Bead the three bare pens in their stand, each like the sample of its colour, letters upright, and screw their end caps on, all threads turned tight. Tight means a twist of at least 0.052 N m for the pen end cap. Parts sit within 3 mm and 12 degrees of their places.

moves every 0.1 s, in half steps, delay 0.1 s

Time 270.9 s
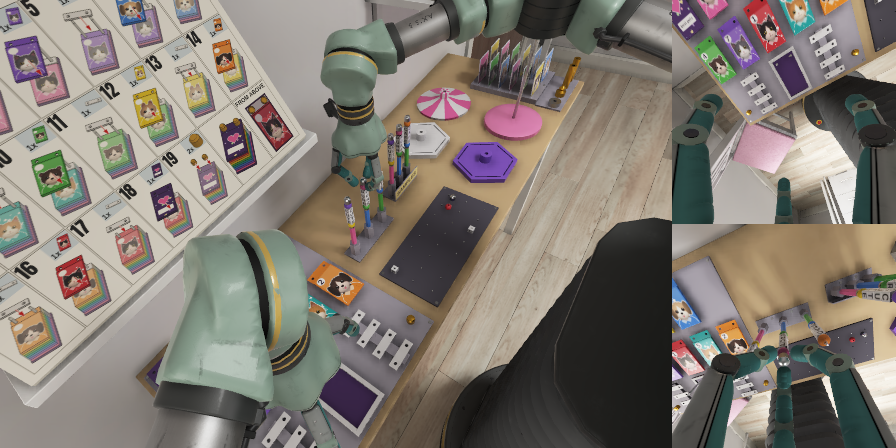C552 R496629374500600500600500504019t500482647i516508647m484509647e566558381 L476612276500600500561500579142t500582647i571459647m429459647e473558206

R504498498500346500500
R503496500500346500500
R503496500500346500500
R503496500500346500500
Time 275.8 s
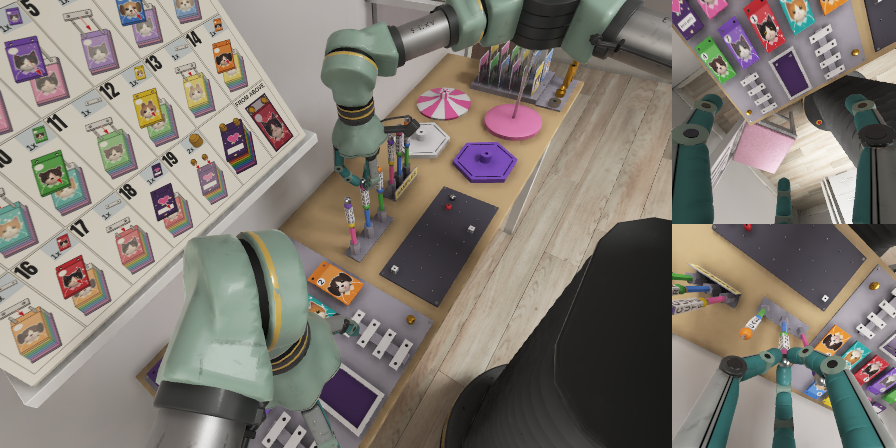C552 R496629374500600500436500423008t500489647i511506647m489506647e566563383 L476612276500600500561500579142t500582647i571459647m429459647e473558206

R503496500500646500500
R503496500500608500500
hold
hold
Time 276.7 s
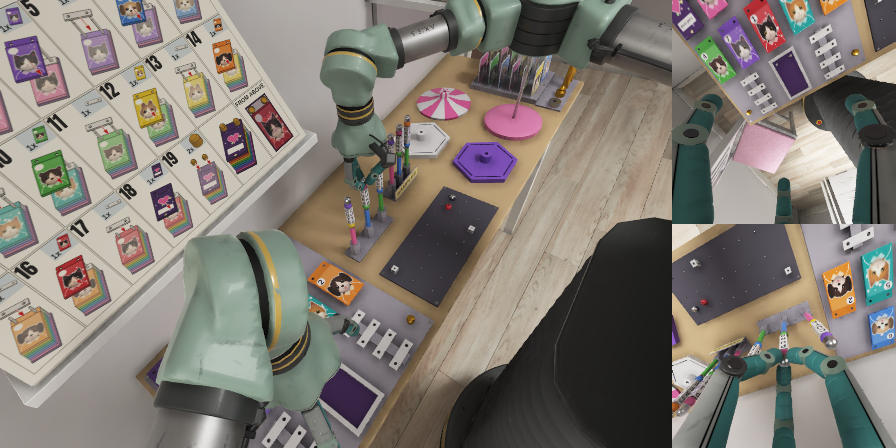C552 R496629374500600500400500501008t500489647i511506647m489506647e566565383 L476612276500600500561500579142t500582647i571459647m429459647e473558206

Rt500499500i501500500m499500500
R504498501t500498500i502501500m498501500
Rt500497500i503502500m497501500
Rt500496500i503503500m496502500
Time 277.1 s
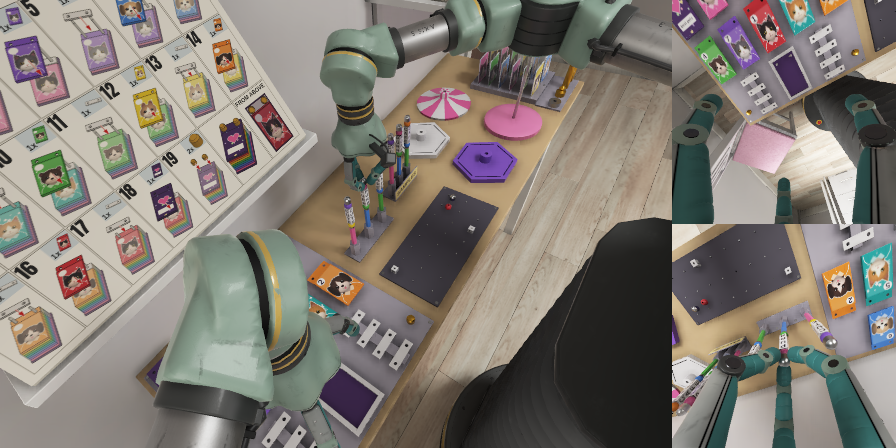C552 R496628374500600500400500501012t500487647i513507647m487507647e566565383 L476611276500600500561500579142t500582647i571459647m429459647e473558206

Rt500496500m497501500
hold
Rm500500499
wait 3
R503498500500494500500i500500499
R503498500500456500500
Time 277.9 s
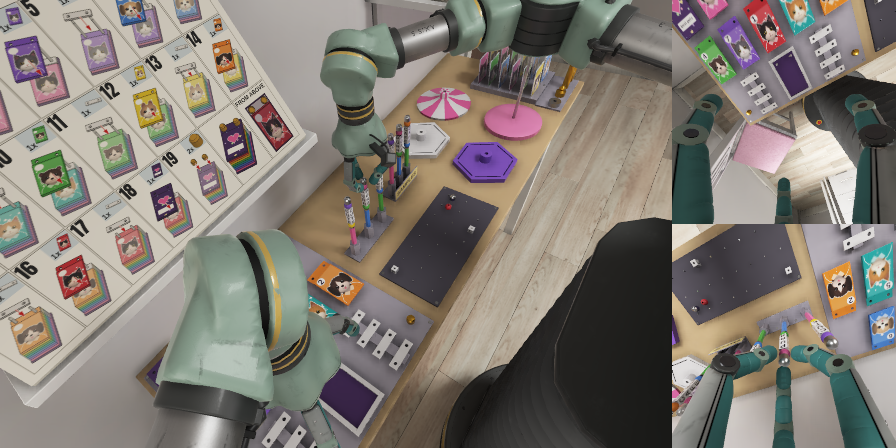C552 R496629374500600500400500501019t500482647i515509647m484508646e566565383 L476612276500600500561500579142t500582647i571459647m429459647e473558206

R503498500500412500500
R503496500500374500500
R504498498500356500500
R503498500500350500500
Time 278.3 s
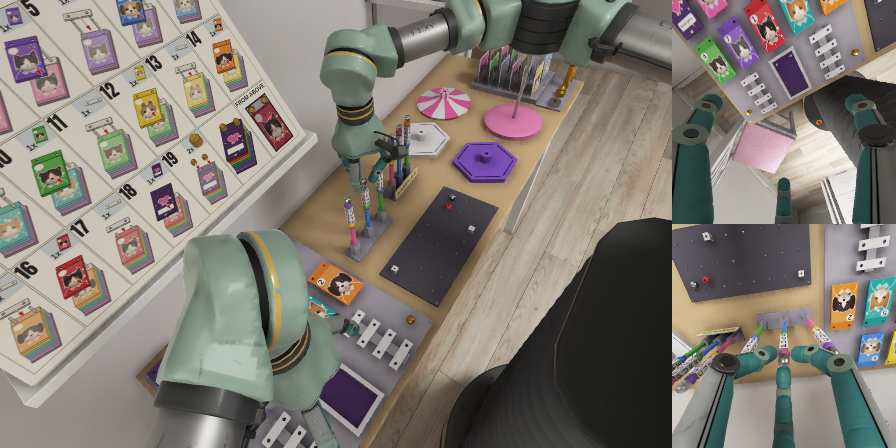C552 R496629374500600500406500466019t500482647i515509646m484508646e566564383 L476612276500600500561500579142t500582647i571459647m429459647e473558206

R504498498500348500500
R503496500500346500500
R504496501500346500500
R504496501500346500500
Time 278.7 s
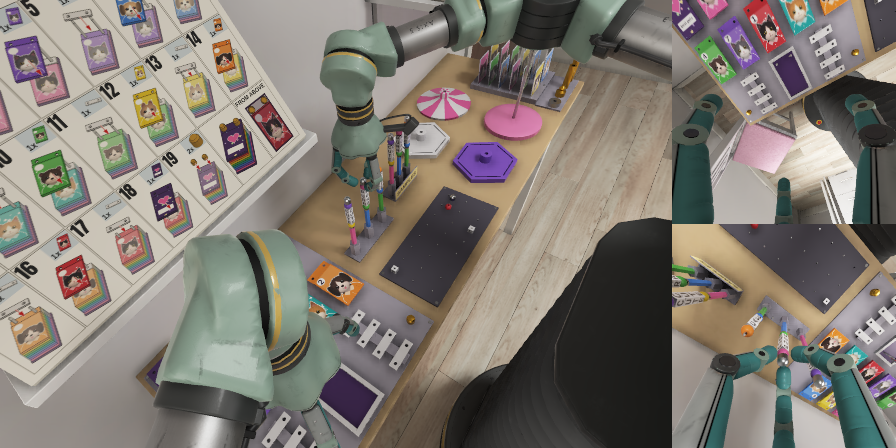C552 R496629374500600500459500409019t500482647i515509646m484509646e566562383 L476612276500600500561500579142t500582647i571459647m429459647e473558206

R504498501499346502500
R504498498500348500500
R503498500500346500500
R503498500500346500500
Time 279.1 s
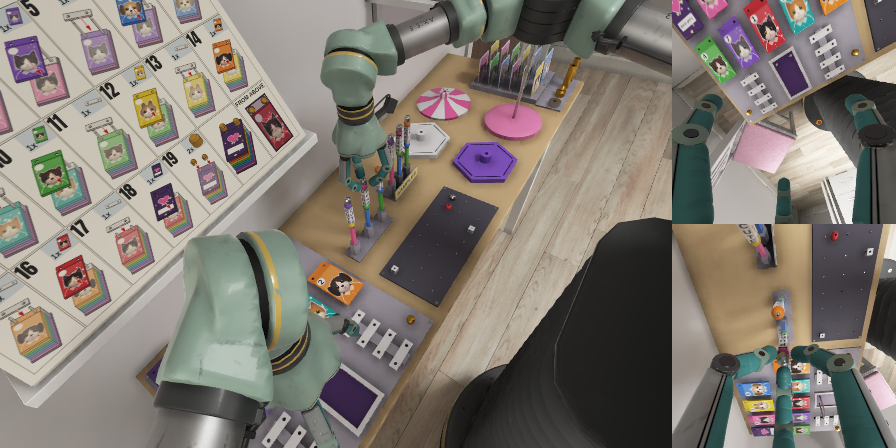C552 R496629374500600500539500408019t500482647i515509646m484509646e566560382 L476612276500600500561500579142t500582647i571459647m429459647e473558206

R503496500500346500500
R504496501500346500500
R504496501500348500500
R506498500500348500500
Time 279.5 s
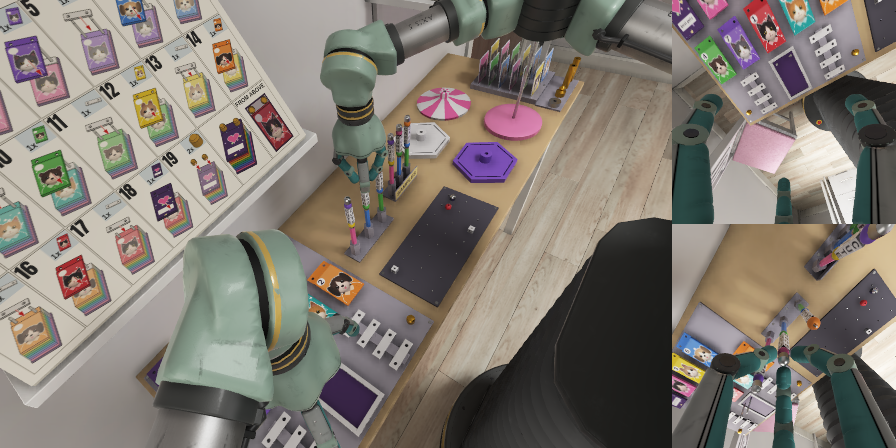C552 R496629374500600500594500465019t500482647i515509646m484509646e566558382 L476612276500600500561500579142t500582647i571459647m429459647e473558206

R504498498500346500500
R504498498500346500500
R503498500500346500500
R503498500500346500500
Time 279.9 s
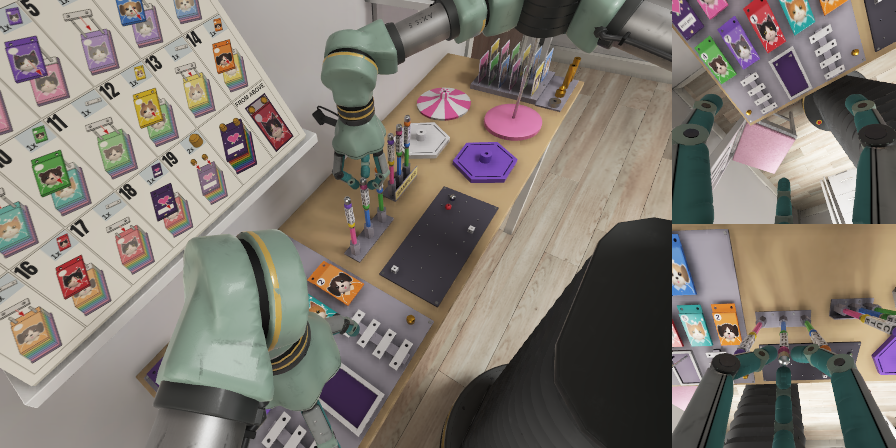C552 R496629374500600500590500544019t500482647i515509646m484509646e565557381 L476611276500600500561500579142t500582647i571459647m429459647e473558206

R503498500500346500500
R503496500500346500500
R503496500500346500500
R503498500498348499500
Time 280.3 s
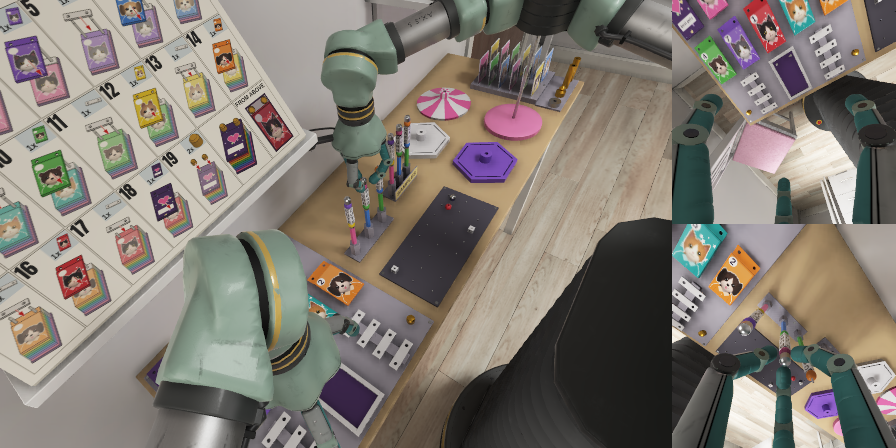C552 R496629374500600500529500596019t500482647i515509646m484509646e565556381 L476612276500600500561500579142t500582647i571459647m429459647e473558206

R504498501498348499500
R504498501500348500500
R504498501500354500500
R504498501500392500500
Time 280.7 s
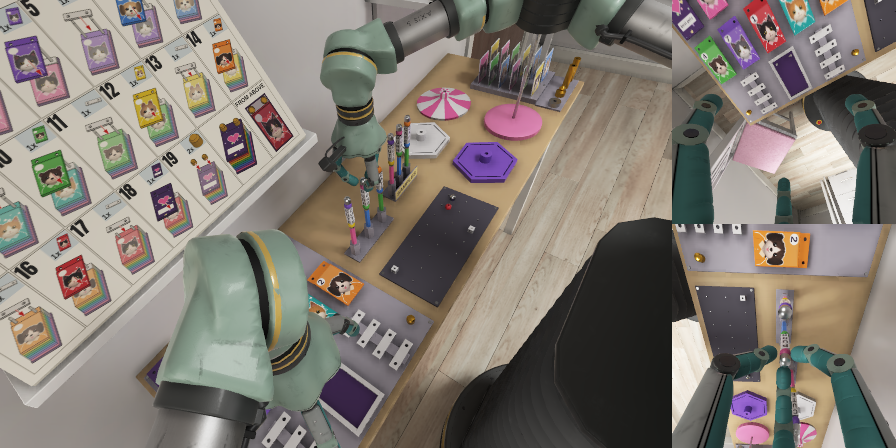C552 R496629374500600500450500587019t500482647i515509646m484509646e565555380 L476612276500600500561500579142t500582647i571459647m429459647e473558206

R503498500500436500500
hold
hold
hold
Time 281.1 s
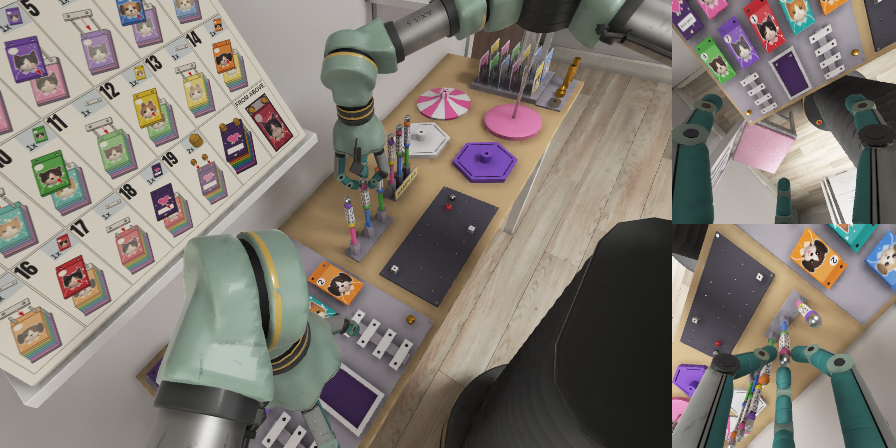C552 R496629374500600500417500556019t500482647i515509646m484509646e565555380 L476611276500600500561500579142t500582647i571459647m429459647e473558206

hold
Rt500505499i497498500m503499500
Rt500506499m504498500
Ri496498500
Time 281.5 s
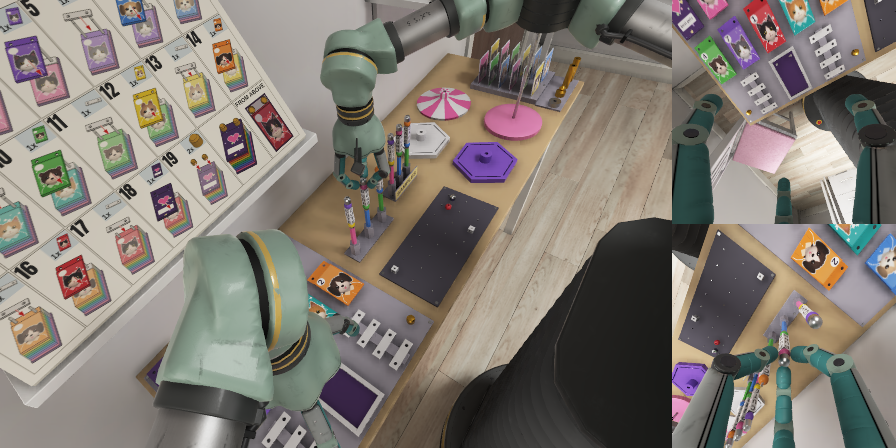C552 R496629374500600500416500554018t500483647i515509646m485508646e565555380 L476612276500600500561500579142t500582647i571459647m429459647e473558206

Rt500504500i496498500m504498500
Rt500504500i496498500m504498500
Rt500501499i498498498m503498498
Rt500504498i494496496m507496496
Rt500507495i490494493m510494493
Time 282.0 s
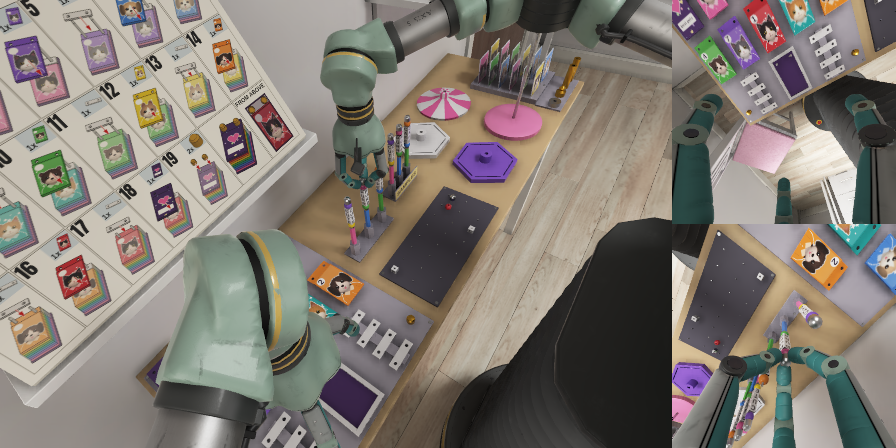C552 R496629374500600500416500554010t500489647i512507647m488507647e565555380 L476611276500600500561500579142t500582647i571459647m429459647e473558206

R504498501500506500500t500507496i490495495m509495495
R506496500500544500500
R506496500500588500500
R504496498499626502500
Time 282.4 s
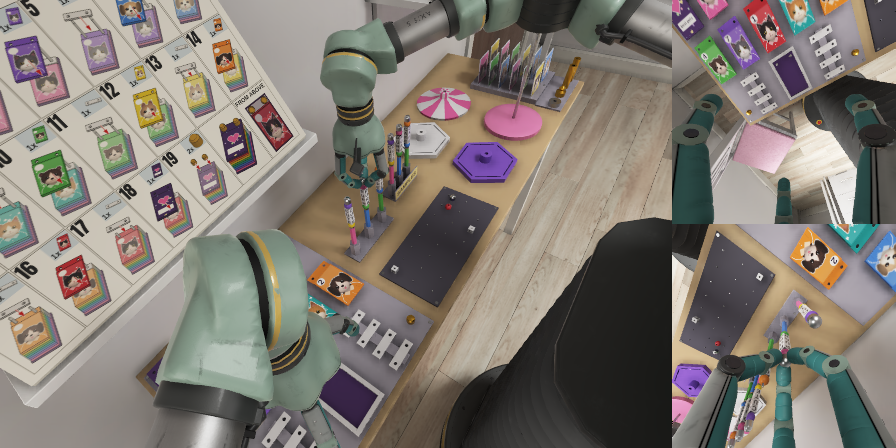C552 R496629374500600500418500558008t500489646i511506646m489506646e565555380 L476612276500600500561500579142t500582647i571459647m429459647e473558206

R503496500499642502500
R503496500500650500500
R503498500500652500500
R503498500500652500500
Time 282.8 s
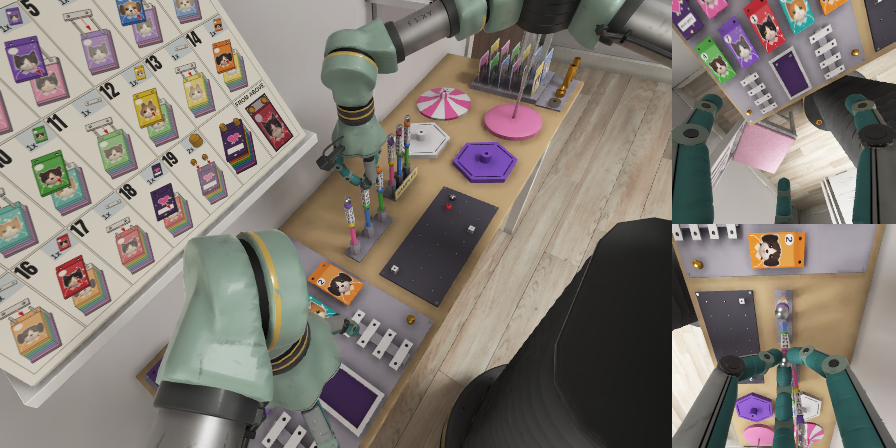C552 R496629374500600500474500597008t500489646i511506646m489506646e565556381 L476612276500600500561500579142t500582647i571459647m429459647e473558206

R504498501500652500500
R504496501500652500500
R504496501500652500500
R503496500500652500500
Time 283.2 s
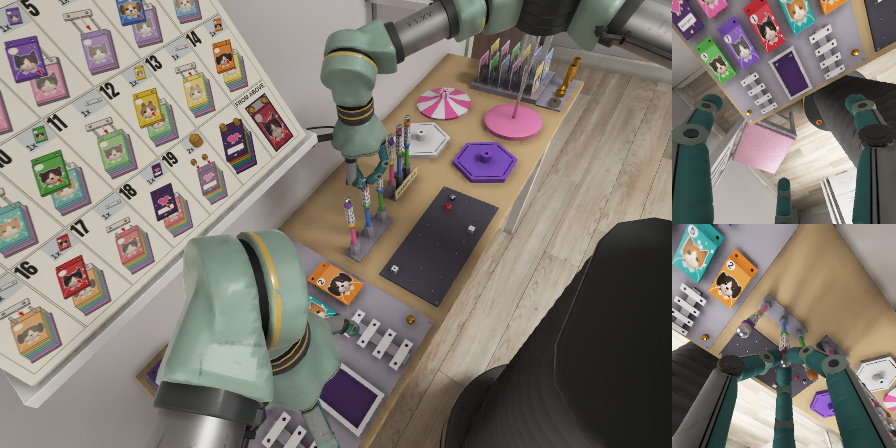C552 R496629374500600500552500585008t500489646i511506646m489507646e565556381 L476611276500600500561500579142t500582647i571459647m429459647e473558206

R503496500502654501500
R504496498500654500500i490497495m508494495
R504498498500654500500
R504498498500652500500
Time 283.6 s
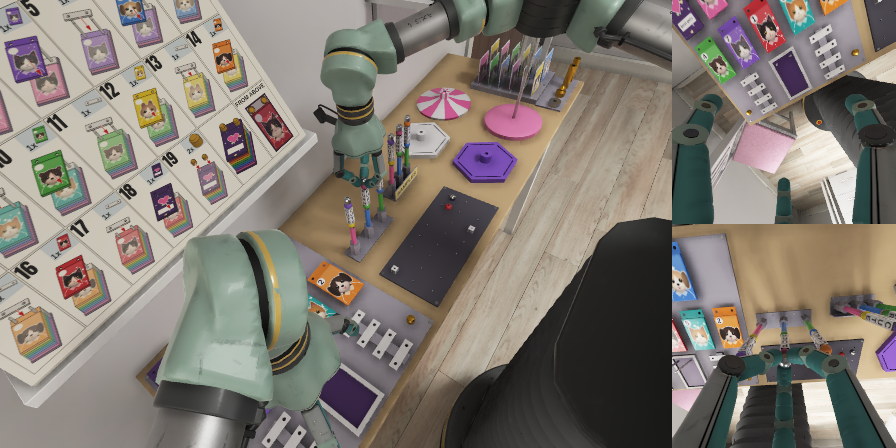C552 R496629374500600500598500520008t500489646i511506646m489506646e566557381 L476612276500600500561500579142t500582647i571459647m429459647e473558206

R504498501500652500500
R504496501500652500500
R504496501500652500500e496522502
R504496498500652500500
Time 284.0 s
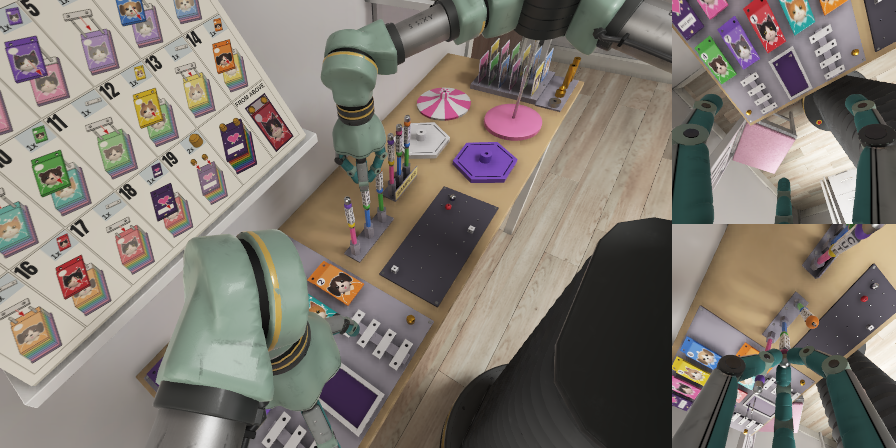C552 R496629374500600500582500443008t500489646i511506646m489506646e566558382 L476611276500600500561500579142t500582647i571459647m429459647e473558206

R504498498500654500500
R503496500500654500500
R503498500500654500500
R503496500500652500500
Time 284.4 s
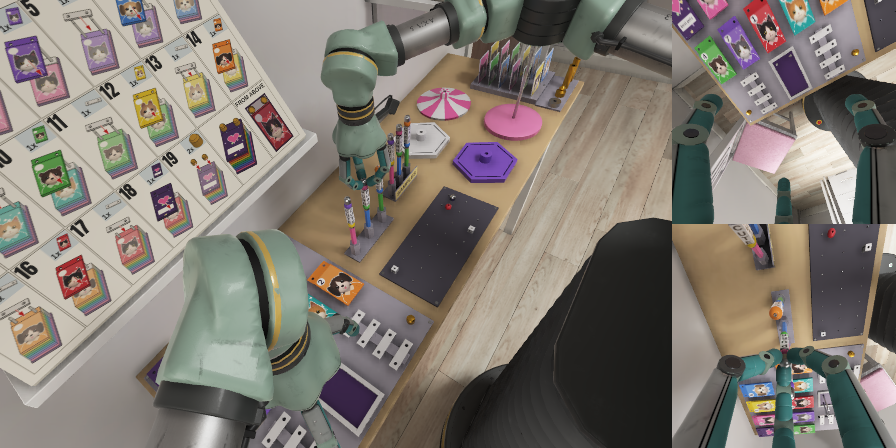C552 R496629374500600500515500401008t500489646i511506646m489506646e566561383 L476612276500600500561500579142t500582647i571459647m429459647e473558206

R504498501500652500500
R504496501500652500500
R504498501500646500500
R504498498500608500500
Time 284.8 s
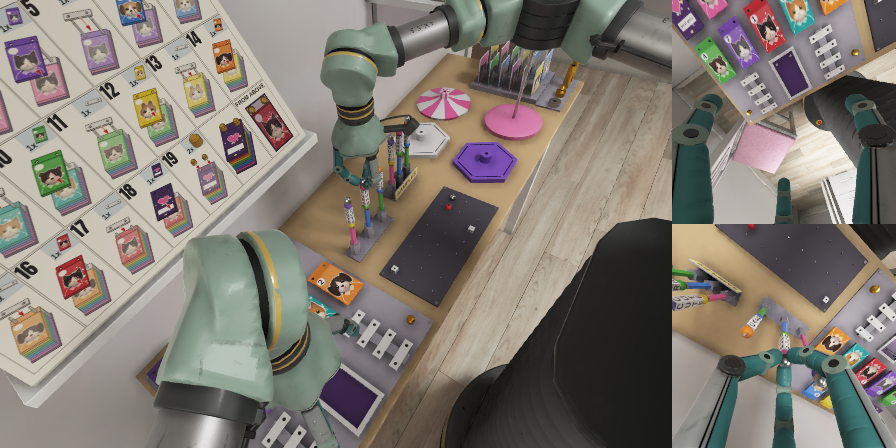C552 R496629374500600500439500421008t500489645i511505646m489507646e566563383 L476611276500600500561500579142t500582647i571459647m429459647e473558206

R503498500500564500500i489499495m507492495
Rt500503499i491503497m504493497
Rm504492497
Rt500504498i490502496m505492496
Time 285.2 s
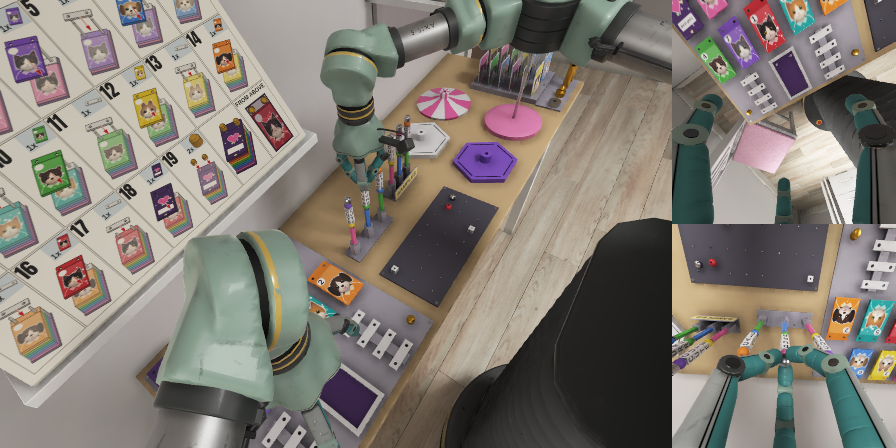C552 R496629374500600500410500457008t500489646i512504646m490508646e566564383 L476611276500600500561500579142t500582647i571459647m429459647e473558206

Rt500506497i490499496m505492496
Rt500505498i493498497m505496497
Rt500501499i498499499m502500499
Rt500499500i501500500m500503500
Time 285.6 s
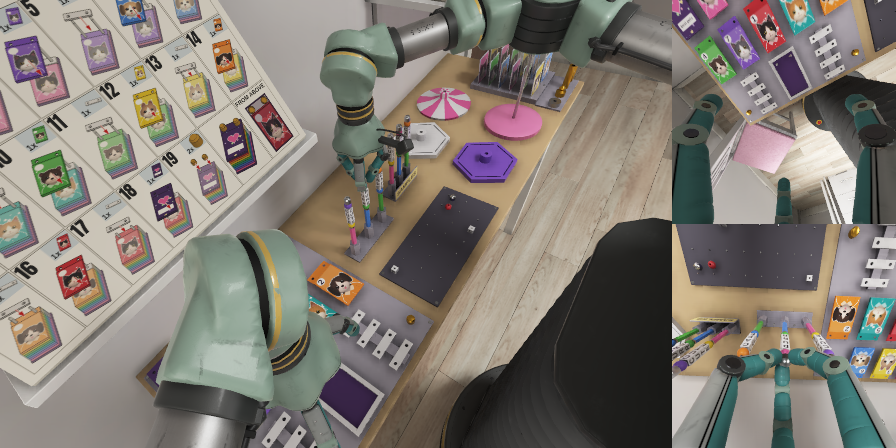C552 R496629374500600500409500458008t500489646i511508646m489504646e566564383 L476611276500600500561500579142t500582647i571459647m429459647e473558206

Rt500497500i502501500m498503500
Rt500496500i503502500m497503500
hold
Rt500497500i501500500
